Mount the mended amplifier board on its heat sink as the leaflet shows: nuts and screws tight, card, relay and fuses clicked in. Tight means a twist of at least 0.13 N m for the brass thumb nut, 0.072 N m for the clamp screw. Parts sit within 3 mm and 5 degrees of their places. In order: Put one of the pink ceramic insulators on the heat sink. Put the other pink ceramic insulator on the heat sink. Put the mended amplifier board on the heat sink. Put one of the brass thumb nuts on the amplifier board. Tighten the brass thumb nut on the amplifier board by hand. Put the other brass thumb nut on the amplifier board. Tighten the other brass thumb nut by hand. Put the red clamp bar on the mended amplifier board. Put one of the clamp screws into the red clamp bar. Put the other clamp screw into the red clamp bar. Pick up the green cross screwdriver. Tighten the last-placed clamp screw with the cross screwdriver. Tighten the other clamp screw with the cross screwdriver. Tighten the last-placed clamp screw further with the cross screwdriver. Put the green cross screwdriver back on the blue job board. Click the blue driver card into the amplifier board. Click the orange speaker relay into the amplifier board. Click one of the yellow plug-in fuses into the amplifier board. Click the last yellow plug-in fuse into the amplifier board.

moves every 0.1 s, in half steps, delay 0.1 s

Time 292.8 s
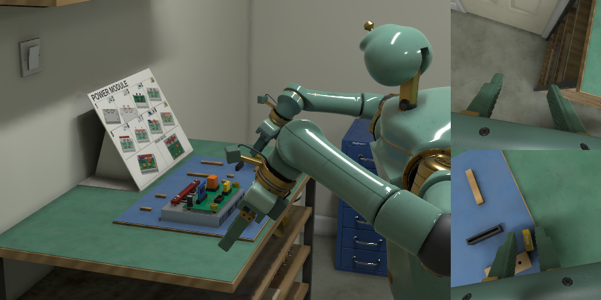C517 R522669795452583527549500587025e621627775 L503635554447584512523501597060e584612502

R502512501
hold
hold
R501498498499500502475
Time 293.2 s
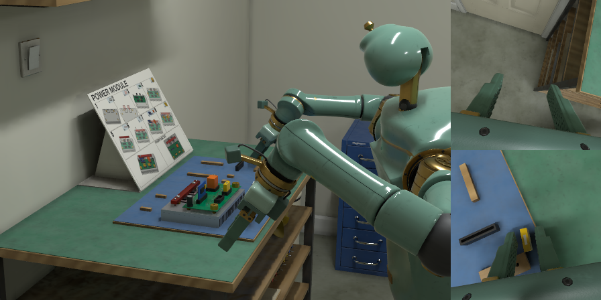C517 R522670795452583527549500587025e621627775 L503635554447584512523501597060e584612502

hold
hold
hold
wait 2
R500482500
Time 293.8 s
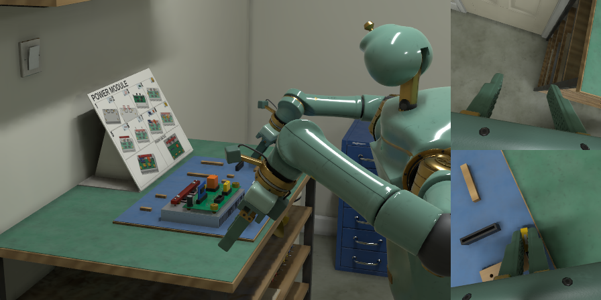C517 R522670795451583527549500587008e622627775 L503635554447584512523501597060e584612502

R499462496500498500500
R495448477500490500500e491498501
R487446456500480500500e489498502
R479458425500466500500e486492504
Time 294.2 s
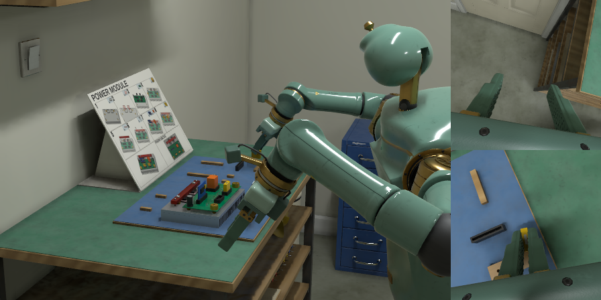C517 R521662792450583525544500590008e620626775 L503635554447584512523501597060e584612502

R474476403501454498500e482490504
R472486389500448500500e480494504
R471488387498448499500e473492506
R471488387498448499500
